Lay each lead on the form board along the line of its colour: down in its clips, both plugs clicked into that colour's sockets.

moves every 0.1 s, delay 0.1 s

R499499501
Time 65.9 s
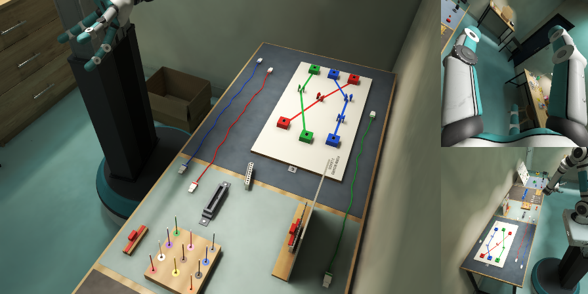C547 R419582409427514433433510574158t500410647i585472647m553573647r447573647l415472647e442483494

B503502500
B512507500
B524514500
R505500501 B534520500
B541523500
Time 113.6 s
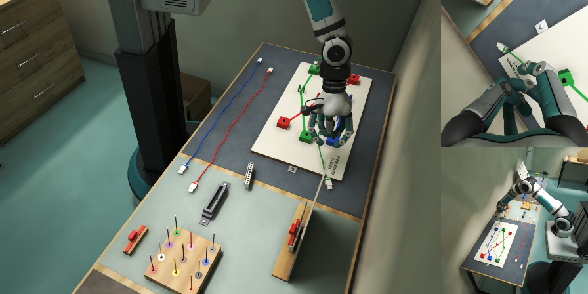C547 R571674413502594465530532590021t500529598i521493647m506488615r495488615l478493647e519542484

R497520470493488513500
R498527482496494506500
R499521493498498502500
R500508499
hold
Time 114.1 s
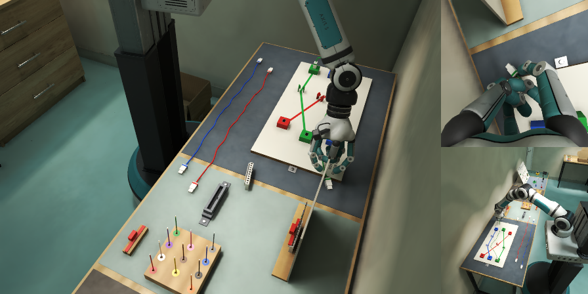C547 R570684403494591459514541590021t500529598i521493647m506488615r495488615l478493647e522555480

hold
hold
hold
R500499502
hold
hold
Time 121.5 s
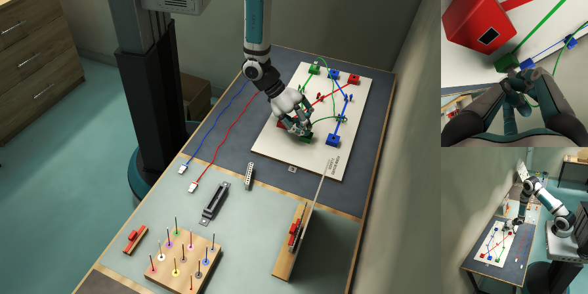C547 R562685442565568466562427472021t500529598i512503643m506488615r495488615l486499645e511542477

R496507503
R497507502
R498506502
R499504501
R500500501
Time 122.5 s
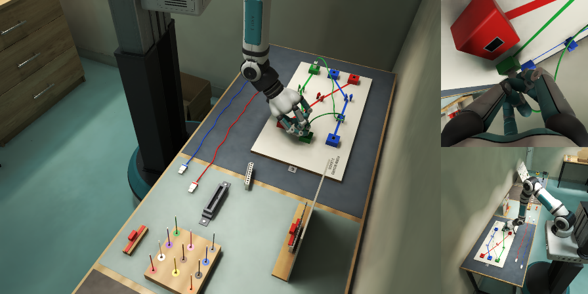C547 R561686443565568466562427472021t500529598i511503642m506488615r495488615l485500645e511543476

Ri499497497l503499496
Ri510497500l490497500
hold
Ri510497499l490496499
Ri509495501l494496501
Ri504494503l500497502
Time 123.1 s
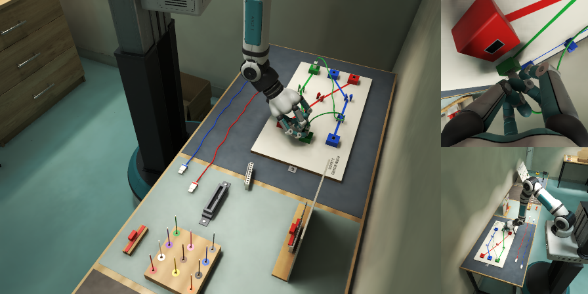C547 R561686443565568466562427472021t500529598i520500642m506488615r495488615l477497644e511543476

Ri500495505l503498503
Ri497497504
Rl503499501
hold
hold
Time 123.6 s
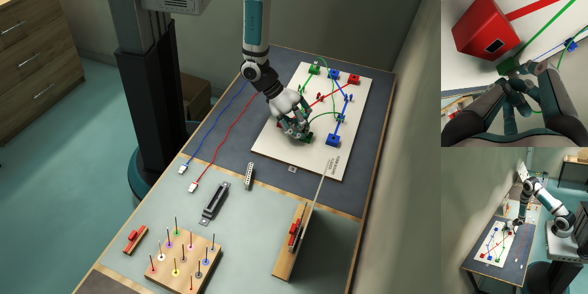C547 R561686443565568466562427472021t500529598i522494646m506488615r495488615l478493647e511543476

R500495499
R501491499
R501489499
R501489499
R500490499501500500500
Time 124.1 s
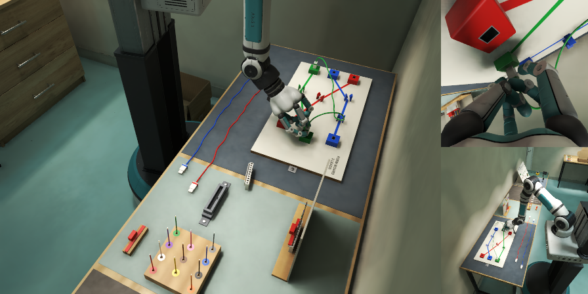C547 R562683442565568466562427472021t500529598i521494646m506488615r495488615l478493647e510540477

R500491499
R500493499
hold
hold
hold
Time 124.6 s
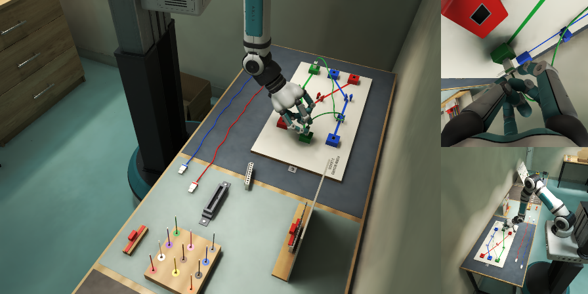C547 R562680442565568467562427471021t500529598i521494646m506488615r495488615l478493647e509537479

hold
Ri490503500l510503500
Ri486504497l514504496
Ri485504495l516505495
Ri483505492l517506491
hold
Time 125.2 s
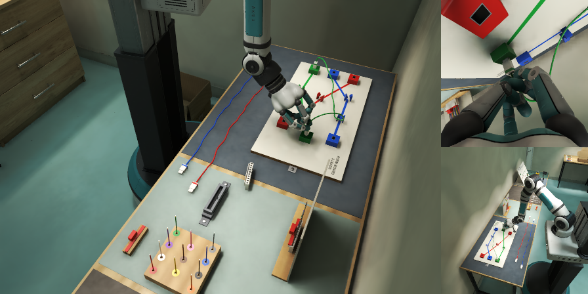C547 R562680442565568467562427471021t500529598i509498644m506488615r495488615l492497644e509537478

Ri489503494
hold
hold
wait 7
R500500502
R500503503
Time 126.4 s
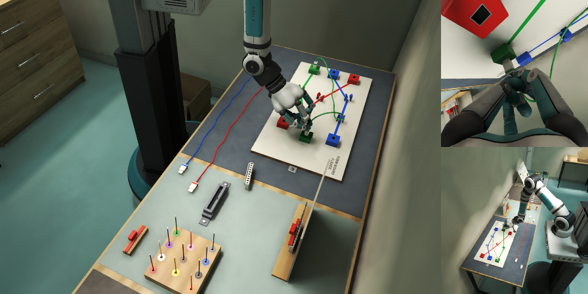C547 R562680442565568467562427471021t500529598i508499644m506488615r495488615l491499645e509537478

R499505503
R498507503
R498508502l511500494
R497509502i482498490l519498490
R496510503i482497490l520497489
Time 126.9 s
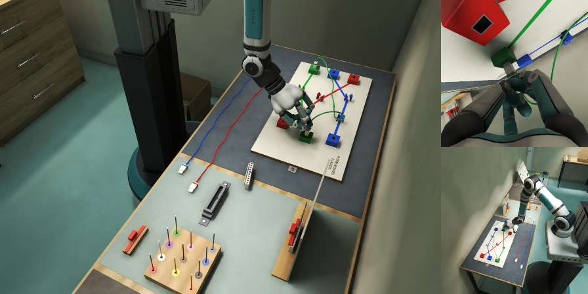C547 R562682442566568467562426472021t500529598i508503643m506488615r495488615l491503643e510539478

R496510503
R498509503l519497489
R498510503
R498510502
R498510500
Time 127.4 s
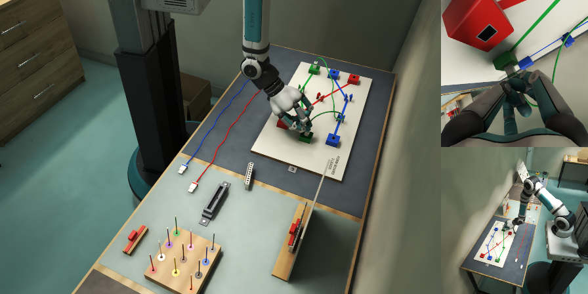C547 R562683443566567466561426472020t500529598i508505643m506489616r495488615l492505643e510541477

R497511501
R497511503m485498484
Rr515498484
R497510503
hold
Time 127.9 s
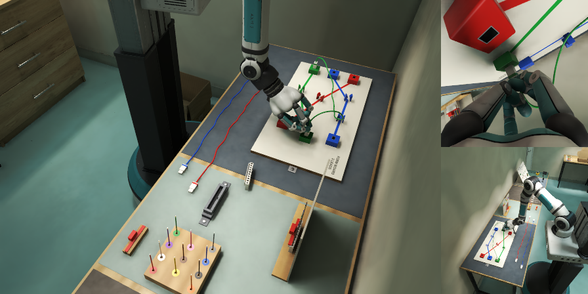C547 R562684443566567466561425472020t500529598i508506642m506489616r495488615l492505642e510542477

hold
R499502501
R501495499
R501495499
hold
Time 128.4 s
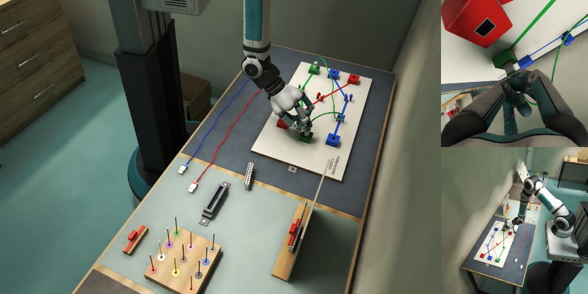C547 R562682442565568467562427471020t500529598i508501644m506489616r495488615l492501644e510539478

hold
hold
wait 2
R499499500i507494501l493494501
Ri510494501l490494501
Ri511494502l489494502
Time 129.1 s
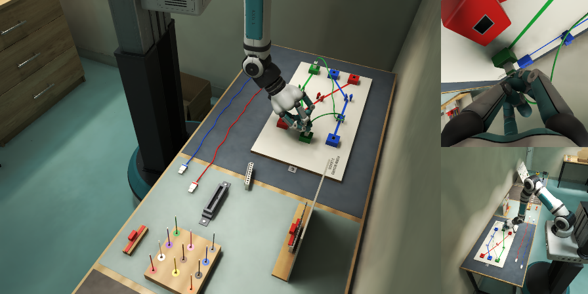C547 R562682442565568467562427471020t500529598i510499644m506489616r495488615l491498644e510539478

Ri513494503l487495503
Ri512494503l493497502
Ri505498501l497499501
Ri500500501
Ri497501500l501500500
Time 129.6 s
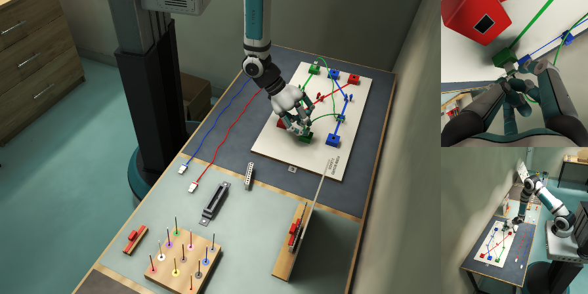C547 R562682442565568467562427471020t500529598i524492647m506489616r495488615l478493647e510539478

hold
hold
R493488505
R488475510499500500500
R490466515495500503500
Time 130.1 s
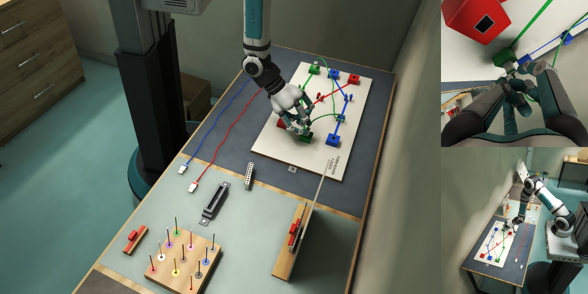C547 R560678443565568467562427471020t500529598i521493647m506489616r495488615l479493647e508534480

R496463520492500508500
R504465529490499511500
R509469537490497513500
R512479544492495514500
R514489548494494514500
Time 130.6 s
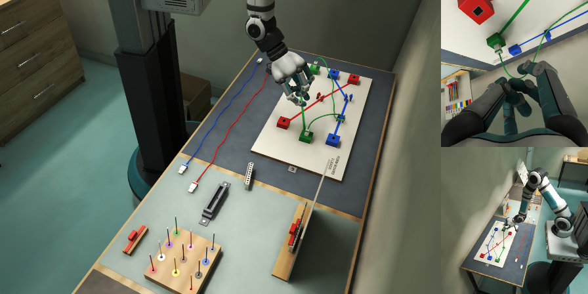C547 R561661458554573458575436485020t500529598i521493647m506489616r495488615l479493647e509515503

R514494549496493513500
R513494549497493512500
R513494548499494511500
R513495548501494510500
R514495547504494508500
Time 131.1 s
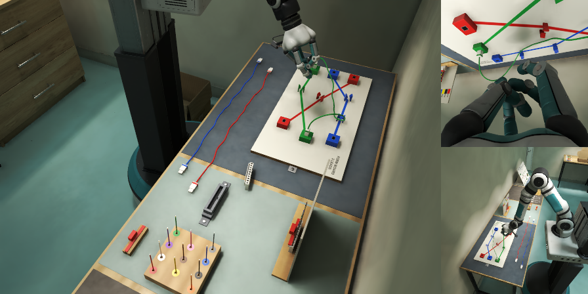C547 R568658485541581459589454498020t500529598i521493647m506489615r495488615l479493647e513510523

R514495547506494506500
R513494547507495504500
R512494547509495502500
R513494547510495501500
R512495543510495500500
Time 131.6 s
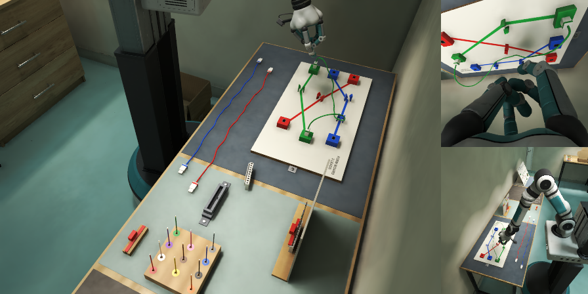C547 R576656512537589473593462503020t500529598i521493647m506489616r495488615l479493647e511507535

R507497526507497499500
hold
R499498499
hold
hold
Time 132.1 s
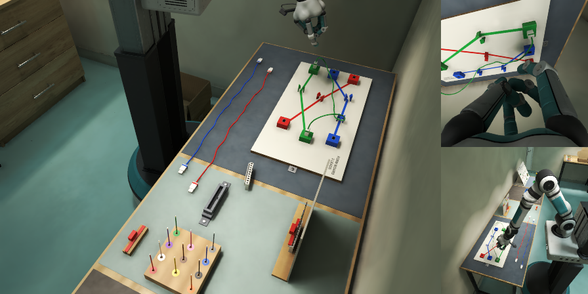C547 R579655522538590482592462503020t500529598i521493647m506489615r495488615l479493647e511506537

hold
hold
R498500498
R498500497
hold
hold
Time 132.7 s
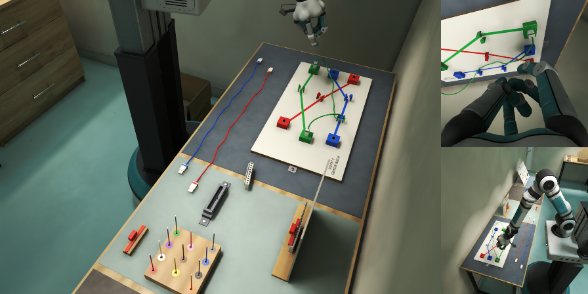C547 R578655522538590482592462503020t500529598i521493647m506489616r495488615l479493647e511506536

hold
R502503493500489503500
R506507487499479506500
R508508484499474506500
R508508484500472505500
R507508485500474503500
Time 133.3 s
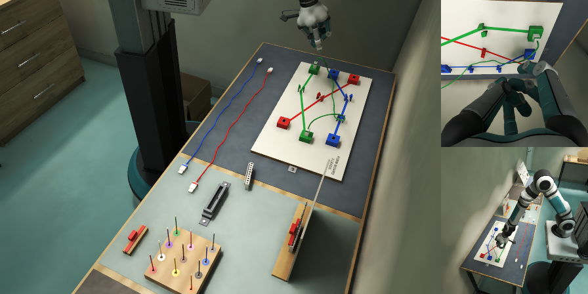C547 R581658517536593492589469533020t500529598i521493647m506489616r495488615l479493647e514509529

R506506487500477501500
R506506489501478500500
R507506487500476499500
R508508485500472499500
R508508485500471499500
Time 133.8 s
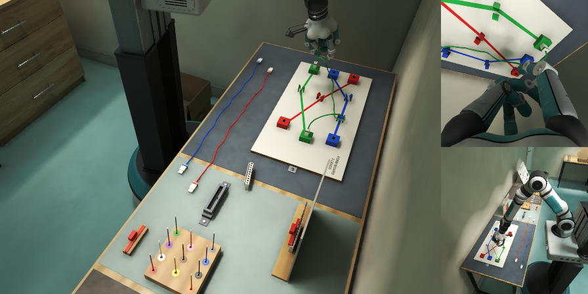C547 R585662511534594507569470566020t500529598i521493647m506489616r495488615l479493647e518514522

R508508485499471499500
R508508486498471500500
R507508486498471501500
R508510486497473501500
R509513485497477501500
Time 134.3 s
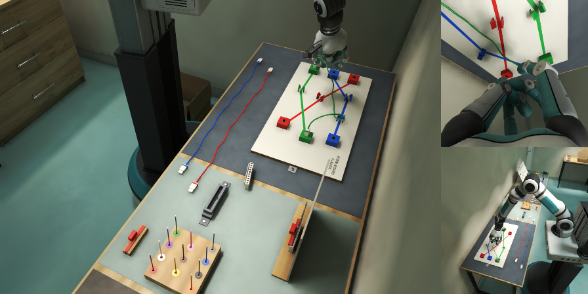C547 R590668503524594523519472594020t500529598i521493647m506489616r495488615l479493647e525525511

R509521487498486501500
R507529491
R505531496
R503527501
R501520503
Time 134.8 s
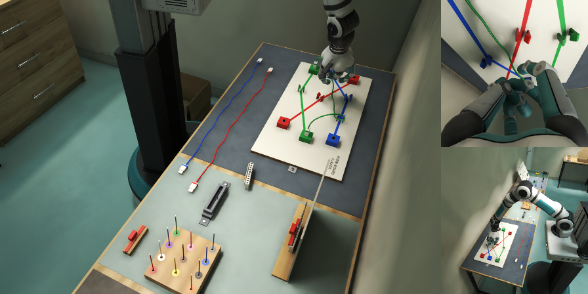C547 R595682498518595525503474597020t500529598i521493647m506489615r495488615l479493647e532538507

R500514502
R500507501
hold
R499499500
hold
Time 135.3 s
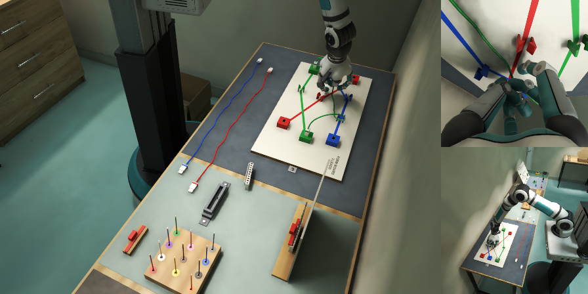C547 R595687499519595524503475597020t500529598i521493647m506489616r495488615l479493647e534541507

hold
hold
R500499500
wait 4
Ri492503500l508503500
Ri484506494l516505494
Ri483506493l517506493
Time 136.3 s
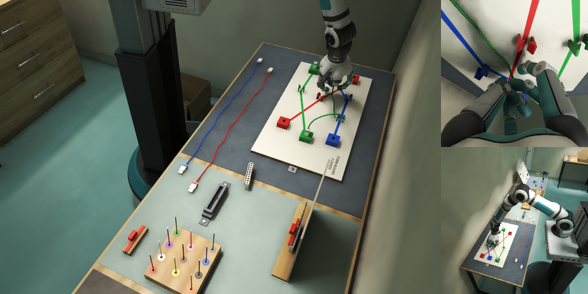C547 R595687499519595524503475597020t500529598i518494647m506489616r495488615l482494647e534541507

Ri482506490l518506490
Ri486504492l514505492
hold
hold
Rl513502492
hold
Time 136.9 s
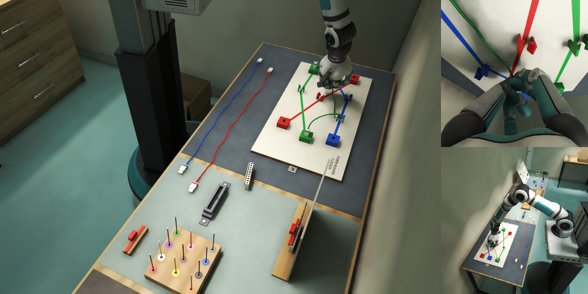C547 R595687499519595524503475597020t500529598i508500643m506489616r495488615l492500643e534541507

hold
R495484502498506504500
R491469504495512508500
R489463505493515509500
R487466505492516509500
R480474504491516509500
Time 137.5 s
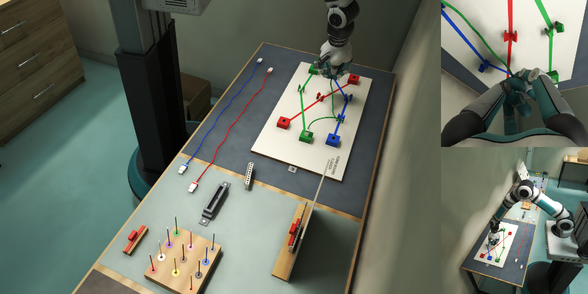C547 R592675501512598514522484596020t500529598i508500643m506489616r495488615l492500643e531531512

R472483503491517510500
R467492503491518509500
R466499503490517508500
R471508505492512507500
R478516508495507505500
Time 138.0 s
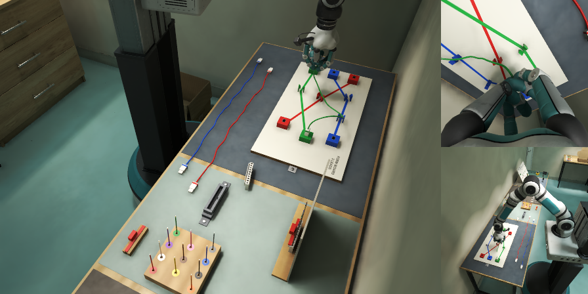C547 R574671502497600494553507585020t500529598i508500643m506489616r495488615l492500643e525521521

R486522509
R494525510
R497525510
R497523509
R498514506
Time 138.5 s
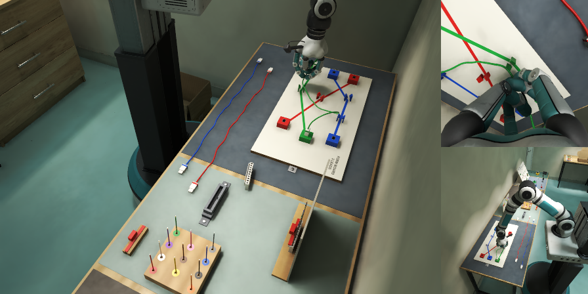C547 R571684508494600492555510583020t500529598i508500643m506489616r495488615l492500643e532529523

hold
hold
hold
hold
R500503498
R500507497
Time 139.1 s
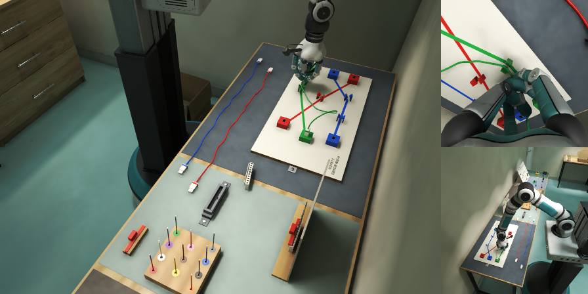C547 R571685508495600492555509583020t500529598i508500643m506489616r495488615l492500643e533530523

R500511498
R500512499
R499510500
R499507500
R501503501500495499500
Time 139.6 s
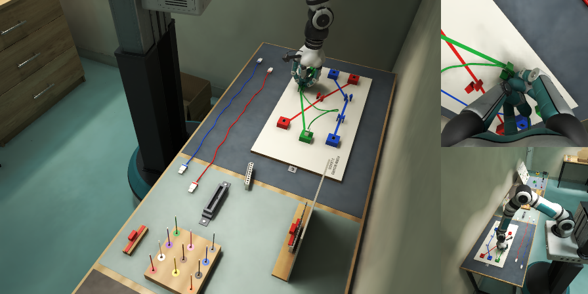C547 R571691508495600492555509583020t500529598i508500643m506489616r495488615l492500643e536535522

R503500503500489500500
R504499505500486500500
R503499506500485500500
R502498507500484500500
R503498508500485500500
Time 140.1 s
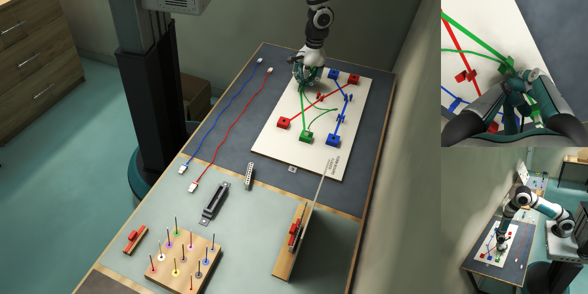C547 R573692510496600491535510593020t500529598i508500643m506489616r495488615l492500643e537535524

R505497512500491500500
R507495516
R508493519
R508493517
R505495510
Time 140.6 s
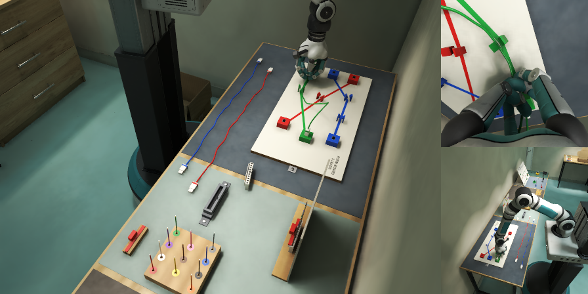C547 R577690518497600491524510597020t500529598i508500643m506489616r495488615l492500643e537534529

R501498503
hold
hold
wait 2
Ri506495502l495496502
Ri509494500l491494500
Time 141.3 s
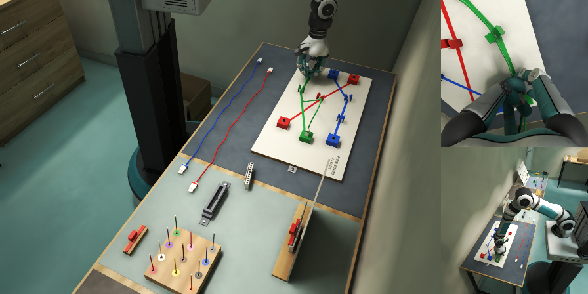C547 R578689520497600491524510597020t500529598i509500644m506489616r495488615l492499643e537534531

Ri509494500l490495500
Ri512495501l489496501
Ri515495503l485495503
Ri516495503l484495503
Ri517495503l484495503
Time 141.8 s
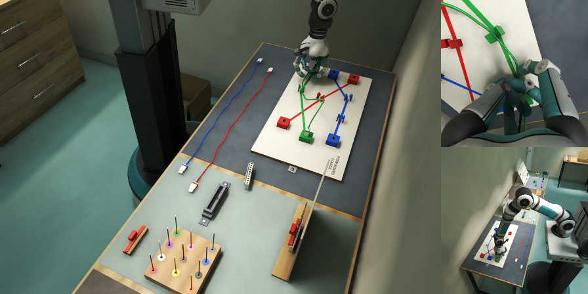C547 R578689520497600491524510597020t500529598i527491646m506489616r495488615l474492646e537534531

Ri517495502l483494502
Ri517495501l483494501
Ri516495500l484495500
Ri514495499l485495499
hold
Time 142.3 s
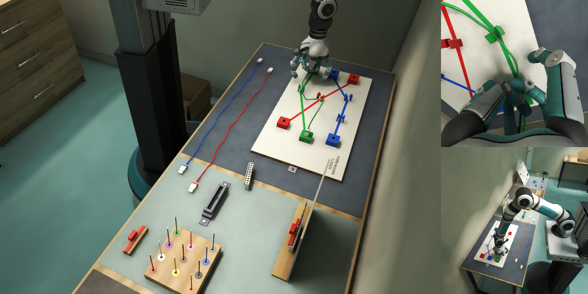C547 R578689520497600491524510597020t500529598i551484647m506489616r495488615l450484647e537534531

R499497499
R499485498
R498470497i501500500
R496457495l499500500
R494452495501502500500
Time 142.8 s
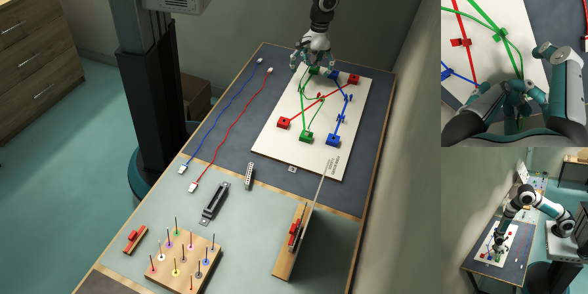C547 R577680519497600491524510597020t500529598i556482647m506489616r495488615l444482647e534529531

R490463499503510500500
R487479503504519500500
R487491504505525501500
R488496505506528502500
R489498505507529502500
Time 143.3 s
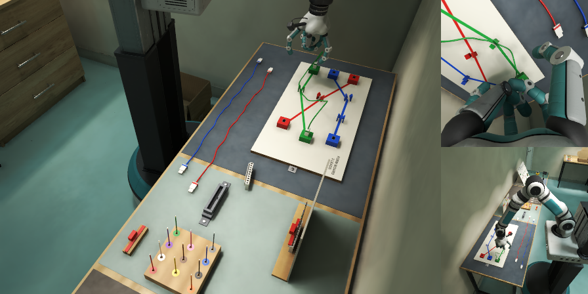C547 R572666521495600500557503582020t500529598i556482647m506489616r495488615l444482647e523517530

R489499505507529503500
R488500505507529503500
R489500505507528504500
R489500505507528504500
R489500505507528505500
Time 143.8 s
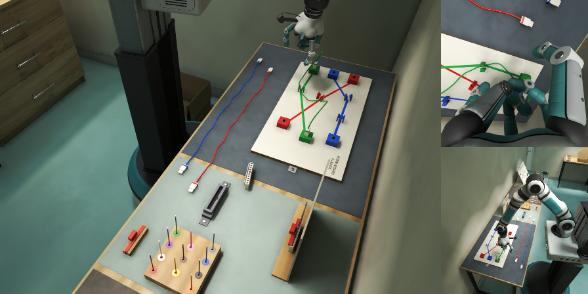C547 R566667524493598516591500540020t500529598i556482647m506489615r495488615l444482647e522516526

R488500504507528505500
R488500504507528505500
R489501504507528506500
R489501504507528507500
R488502504507527507500
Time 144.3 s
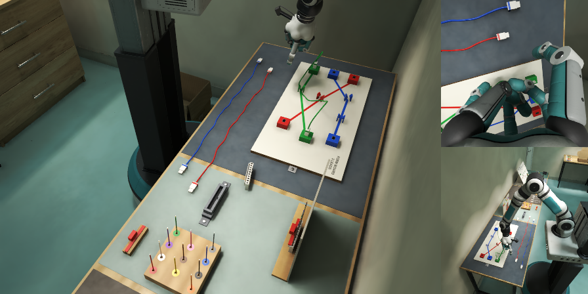C547 R561667527494595531599508493020t500529598i556482647m506489616r495488615l444482647e521516522

R488501504508527507500
R488502503508527508500
R489503503508527508500
R489503503508527509500
R488503502508527509500
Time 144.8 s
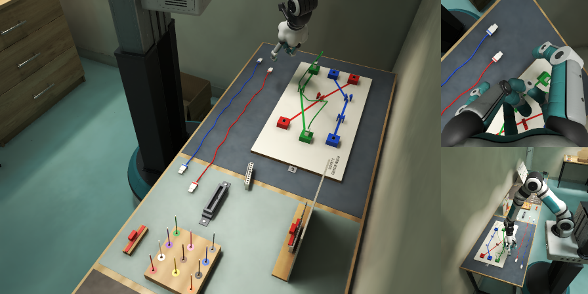C547 R555668530501589545581526447020t500529598i556482647m506489615r495488615l444482647e520518516

R489503502508527509500
R489504501508526510500
R489505501508526510500
R489505501508526510500
R490505500508526510500
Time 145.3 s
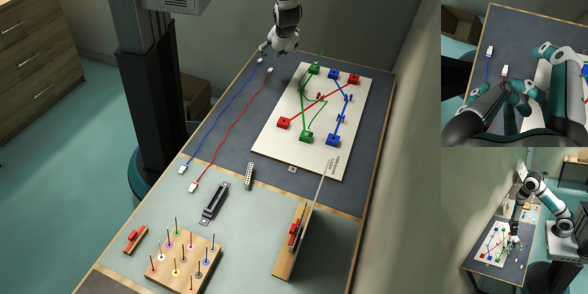C547 R549671531511582556534550420020t500529598i556482647m506489616r495488615l444482647e520521508

R490506500508526510500
R490507500509526510500
R491507500509526511500
R492508500509526511500
R492510500508524510500
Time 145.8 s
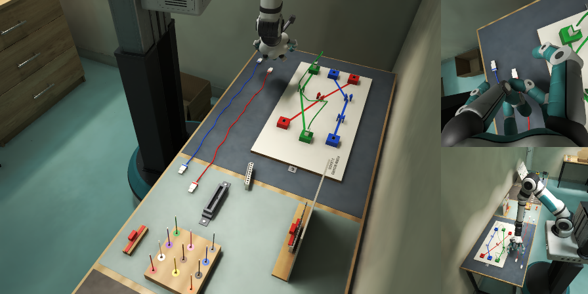C547 R545675531525576560482565426020t500529598i556482647m506489616r495488615l444482647e520527500

R492520500505515506500
R492528500502506503500
R495520500
R497506500
R498500500500500499500
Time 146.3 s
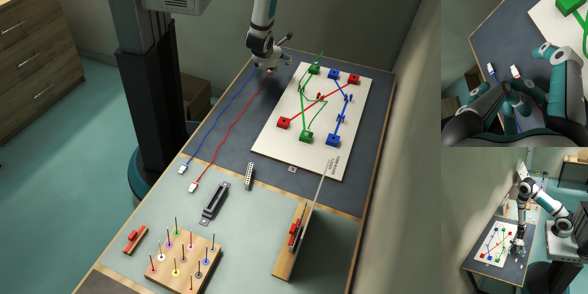C547 R543685531528575560468567433020t500529598i556482647m506489616r495488615l444482647e524536494

R499499500
hold
hold
hold
Ri483506500l517505500
Ri487504503l512504503
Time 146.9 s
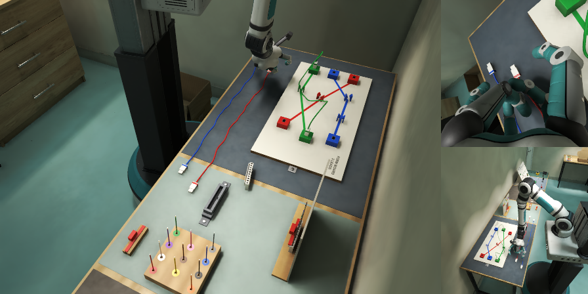C547 R543685531529574561468567433020t500529598i556482647m506489616r495488615l444482647e524536494

Ri487504502l512504503
Ri487504501l513504501
Ri484505499l516505499
Ri484505498l517505498
Ri486504498l515505498
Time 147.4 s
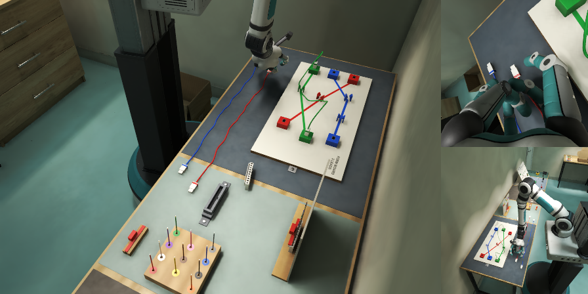C547 R543685531529574560468567433020t500529598i533489649m506489616r495488615l466489649e524536494

Ri491503498
hold
Rl502501499
hold
hold
R498510505
